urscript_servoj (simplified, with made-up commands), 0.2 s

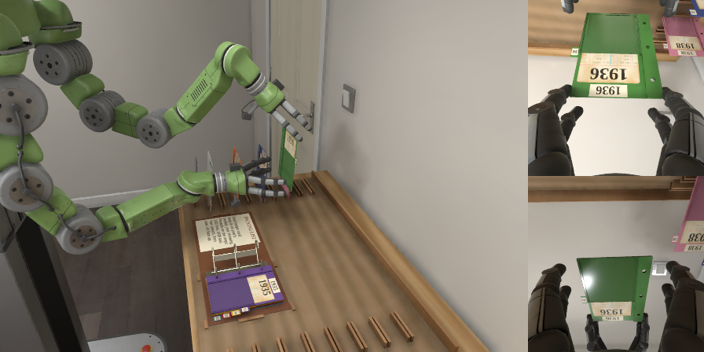R joints -30 -8 22 83 -68 -31 -8, 645 -5 195, 100 6 0, -6 100 -1, 126, tips 18 -79 145, 18 79 144, -18 79 144, -18 -79 144. L joints -24 35 30 72 121 121 68, 705 0 349, 67 3 -74, -6 100 -2, 122, tips 18 69 147, 18 -68 146, -18 -59 148, -18 59 148. Torso joints 791. Base. Camera 427 -989 719, 16 87 -46, 98 -19 -1
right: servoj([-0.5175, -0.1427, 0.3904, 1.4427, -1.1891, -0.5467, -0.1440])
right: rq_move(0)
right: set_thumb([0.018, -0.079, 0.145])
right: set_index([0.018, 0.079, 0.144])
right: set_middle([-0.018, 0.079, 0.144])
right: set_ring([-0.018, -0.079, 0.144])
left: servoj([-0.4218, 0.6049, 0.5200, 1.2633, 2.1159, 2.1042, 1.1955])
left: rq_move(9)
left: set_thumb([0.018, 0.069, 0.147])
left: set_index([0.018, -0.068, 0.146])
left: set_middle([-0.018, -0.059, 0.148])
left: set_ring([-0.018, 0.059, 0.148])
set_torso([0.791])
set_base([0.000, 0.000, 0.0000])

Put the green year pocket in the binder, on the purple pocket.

right: servoj([-0.5073, -0.1416, 0.4374, 1.4106, -1.0855, -0.5521, -0.2324])
right: set_thumb([0.018, -0.073, 0.147])
right: set_index([0.018, 0.073, 0.146])
right: set_middle([-0.018, 0.072, 0.146])
right: set_ring([-0.018, -0.073, 0.146])
left: servoj([-0.4299, 0.6102, 0.5196, 1.2528, 2.0966, 2.1038, 1.1877])
left: rq_move(39)
left: set_thumb([0.018, 0.065, 0.147])
left: set_index([0.018, -0.062, 0.148])
left: set_ring([-0.018, 0.060, 0.148])
set_base([0.000, 0.000, 0.0001])
